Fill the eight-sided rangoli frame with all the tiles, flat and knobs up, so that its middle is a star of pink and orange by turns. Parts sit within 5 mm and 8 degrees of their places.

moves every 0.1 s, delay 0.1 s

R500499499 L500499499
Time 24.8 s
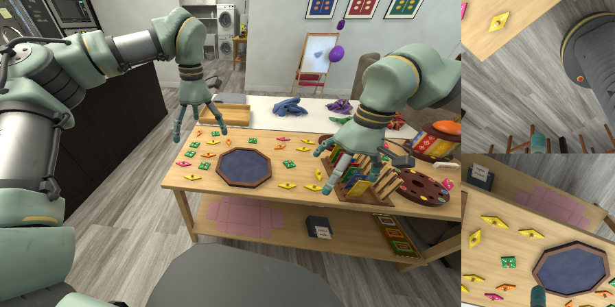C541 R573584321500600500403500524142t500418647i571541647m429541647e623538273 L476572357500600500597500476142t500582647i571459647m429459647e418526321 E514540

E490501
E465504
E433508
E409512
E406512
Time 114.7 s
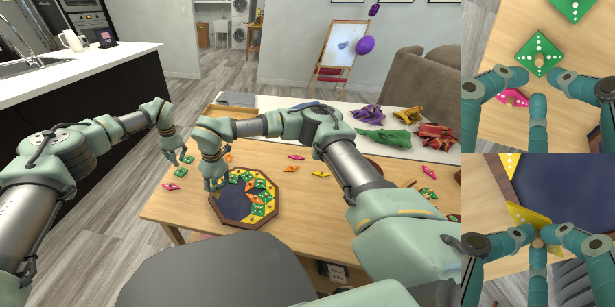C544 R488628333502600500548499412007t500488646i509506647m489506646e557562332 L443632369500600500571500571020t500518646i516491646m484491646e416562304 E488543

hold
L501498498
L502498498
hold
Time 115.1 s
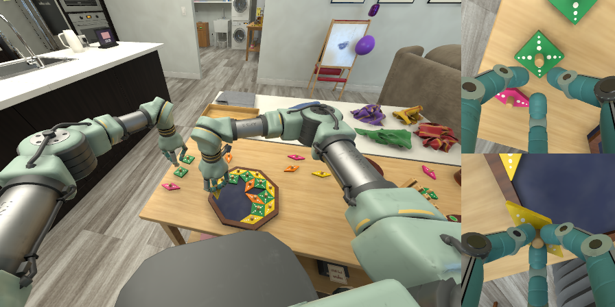C544 R488628333502600501548500412007t500488646i509506647m489506646e557562332 L443632369500600500571500571020t500518646i516491646m484491646e416562304 E488543

hold
hold
R500501499 L500501498
R501513499 L500512498
R501526499501500501500 L500524498
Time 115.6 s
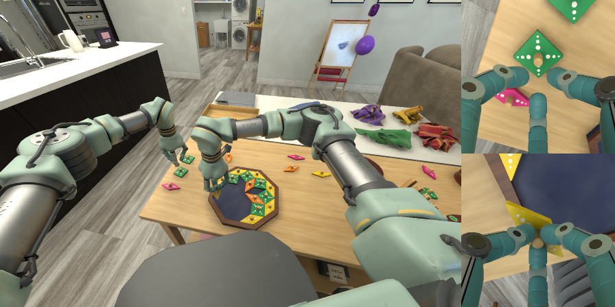C544 R488628333502600501548500412007t500488646i509506647m489506646e557562332 L443631369500600500571500571020t500518646i516491646m484491646e416562304 E488543

R502534499 L501532498
R501534499 L501533498t500497500i497502500m503502500
R501528499 L501526499t500496500i496502500m504502500
R500521499 L500519498t500496500i496502500m504502500
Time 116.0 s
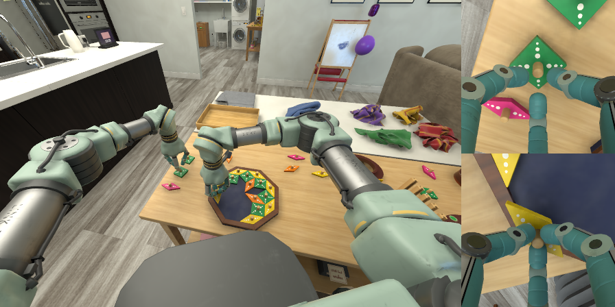C544 R488636333501600501548500412007t500488646i509506647m489506646e557568331 L444640369500600500571500571019t500517646i516491647m485491646e417567304 E488543

R498513498 L500511498t500496500i496503500m504502500
R497508498t500504498i495497497m506497497 Lt500496500i496503500m504503500
R497504498t500501499i498499499m502499499 Lt500496500i495503500m504503500
R498503499t500499500i501500500m499500500 L500500499t500499500i498501499m502501499
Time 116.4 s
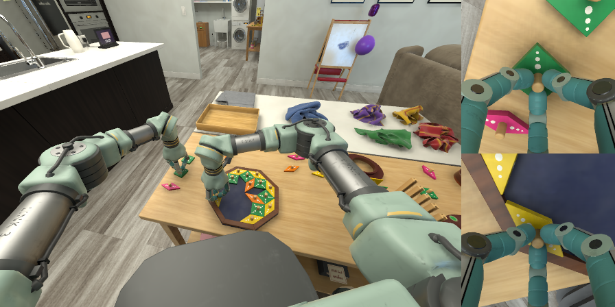C544 R488642333501600501548501412007t500488646i509506647m489506646e557572331 L443645368500600500571500571010t500513646i512493647m489493647e418570304 E488543

Rt500498500i501501500m498501500 Lt500496498i494503496m506503496
R499499499t500497500i502502500m497502500 L500499499t500495497i491505495m508505495
R499493499m498501500 L500493499i492505495m507504496
R500486499t500497500i502502499m498501500 L500486498t500497498i495503497m505503497
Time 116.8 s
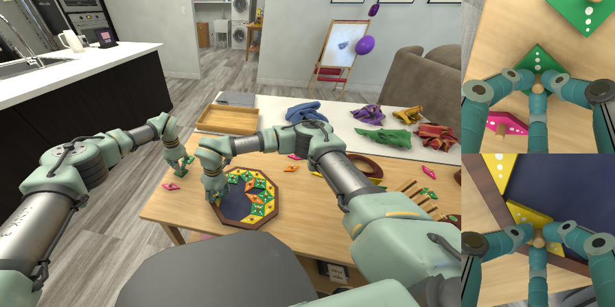C544 R488643333501600502548501412011t500487646i512507647m488507646e556573331 L443645369500600500571500571008t500512647i510494647m490494646e418571304 E488543

R500473499t500497500i503502499m498501500 L500473498
R504464500501501500500 L501463497
R522466505500502500500 L509463494500502500500e498484500
R543474510500503500500 L517469490500505500500e500486501
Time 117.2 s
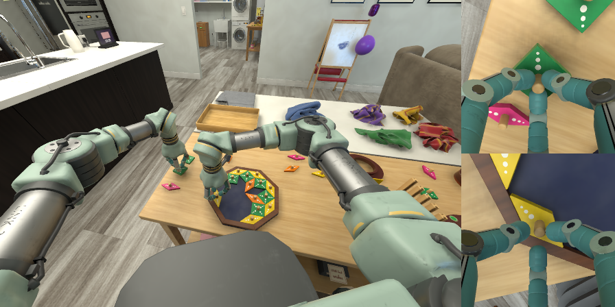C544 R488639333501600502548501412018t500483646i514509646m485508646e556569331 L443641369500600500571500570008t500512646i510494646m490494646e417567304 E488543

R563485516500504500500 L526479486500507500500
R572491518500504500500 L530486484500508500500
R575494519500505500500 L533491483500508500500
R575494519499504500500 L533494482500509500500
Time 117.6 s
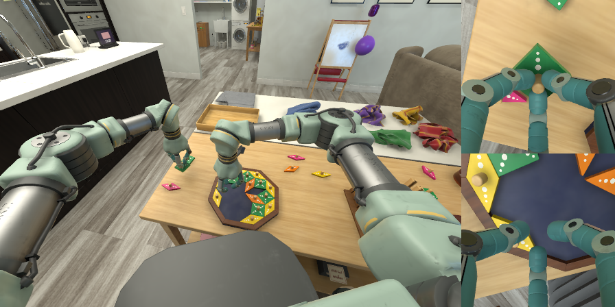C544 R502631337501600502544501410020t500482646i515510646m485509646e571564330 L449632366500600500575500566008t500512646i510494646m490494646e416563304 E488543

R574495519499505500500 L533494482500509500500
R574495519499504500500 L532495482500509500500
R574495519500505500500 L532494482500509499500
R574496519500504500500 L532495482500509499500
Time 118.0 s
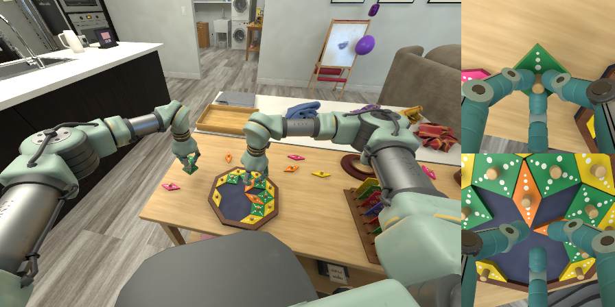C544 R522630342501600501541501409020t500482646i516510646m485509646e592562323 L458631361500600500580500560008t500512646i510494646m490494646e417562304 E488543

R574496519500505500500 L532495482500509499500
R574498519500504500500 L533495482500509500500
R574498519500505500500 L532495482500509500500
R574499519500504500500 L532495482500509500500
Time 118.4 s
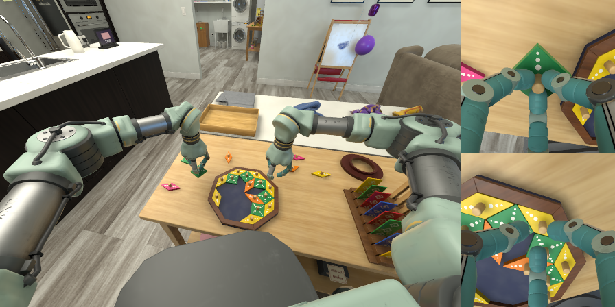C544 R547629349500600501536501407020t500482646i516510646m485509646e608560314 L469629356500600500586500551008t500512646i510494646m490494646e420561305 E488543

R574500519500505500500 L532496482499509500500
R574501519500505500500 L532496482499509500500
R574501519500505499500 L532497482500509500500
R574502519500504499500 L532497482500509500500
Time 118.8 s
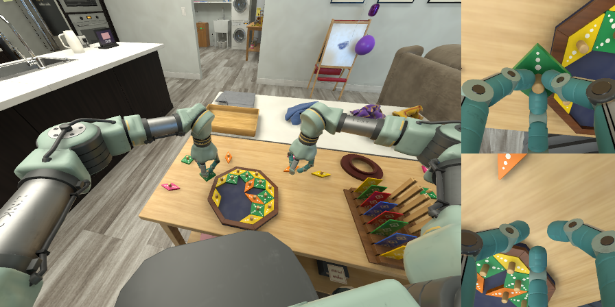C544 R570630356500600500531500405020t500482646i516510646m485509646e618560305 L479628351500600500590500543008t500512646i510494646m490494646e424560307 E488543

R574502519500504499500 L532498482500509499500
R572502518500504500500 L531497482500508499500
R563502515500504500500 L527498484500507499500
R550501512500503500500 L522498487500506500500m504502498e516504503
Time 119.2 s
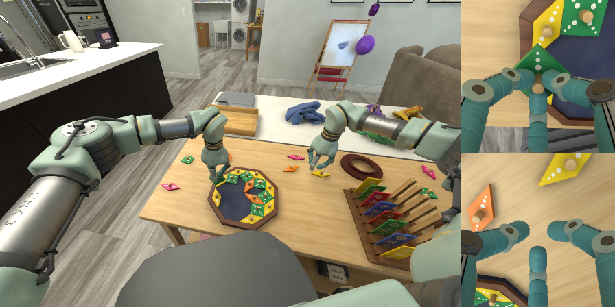C544 R590631361500600500527500404020t500482646i516510646m485509646e623560299 L488628346500600500594500535008t500512646i510494646m490494646e430559308 E488543

R532500507 L513498492
hold
L502499497
hold
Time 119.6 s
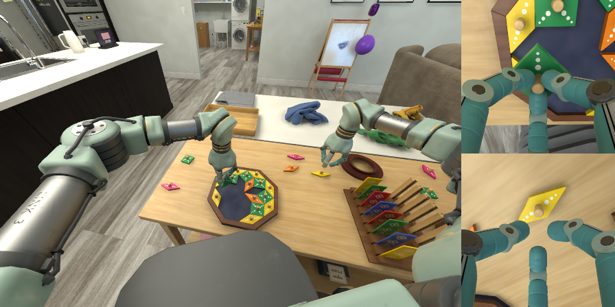C544 R605631365499600499524500403020t500482646i516510646m485509646e624561298 L494628343500600500596500529008t500512646i510494646m490494646e433560309 E488543

hold
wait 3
R499499500 L498499499
hold
L498499500
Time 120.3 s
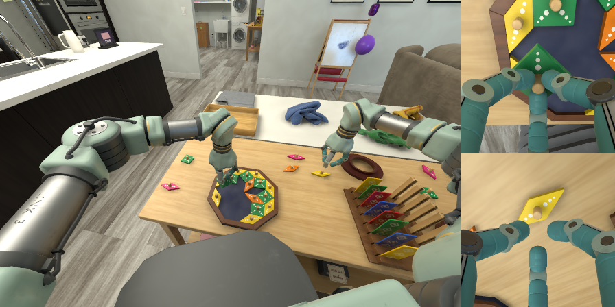C544 R606631365500600500524500403020t500482646i516510646m485509646e624561298 L495628342500600500596500529008t500512646i510494646m490494646e433560309 E488543

hold
Lt500496498i496504498
hold
hold
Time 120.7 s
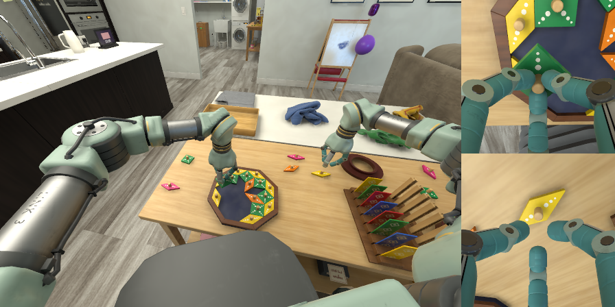C544 R606631366500600500524500403020t500482646i516510646m485509646e624561298 L494628343500600500596500529008t500512646i511494646m490494646e433560309 E488543

R499511499 L499512498
R499523498 L499525498499500501500
R499533498 L499534498i494503497m504503498
R499533499t500504500i497498500m503499500 L499534499
